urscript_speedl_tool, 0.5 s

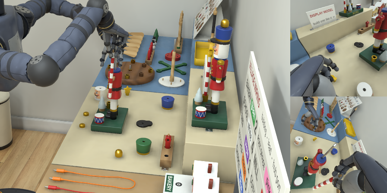R -86 615 1662, 0 100 0, 58 0 82, 2, tips 15 39 124, 25 55 125, 6 56 125, -10 43 56, -22 42 51. L -112 812 2043, -16 90 -41, -93 1 37, 46, tips 15 -5 124, 15 -88 125, 6 -43 74, -10 -40 66, -22 -39 59. Base. Camera 953, 2 42 90, 100 -5 0

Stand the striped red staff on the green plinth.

speedl(in_tool([0.220, 0.056, -0.020, 0.00, 0.00, 0.00]), a=5) # right
rq_move(255) # right
set_thumb([0.000, 0.000, 0.000]) # right
set_index([0.000, 0.000, 0.000]) # right
set_middle([0.000, 0.000, 0.000]) # right
set_ring([0.000, 0.000, 0.000]) # right
set_little([0.000, 0.000, 0.000]) # right
speedl(in_tool([0.000, 0.000, 0.000, 0.00, 0.00, 0.00]), a=5) # left
rq_move(132) # left
set_thumb([0.000, 0.000, 0.000]) # left
set_index([0.000, 0.000, 0.000]) # left
set_middle([0.000, 0.000, 0.000]) # left
set_ring([0.000, 0.000, 0.000]) # left
set_little([0.000, 0.000, 0.000]) # left
set_base([0.000, 0.000, 0.000])
